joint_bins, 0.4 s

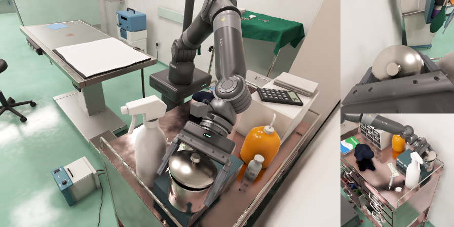R joints 27 45 -21 68 -42 30 72, 638 -620 1043, 17 -81 -56, -98 -20 -1, 100. Camera 766 -811 1403, -54 56 -62, 68 73 7

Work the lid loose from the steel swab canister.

124 128 121 130 124 125 134 210
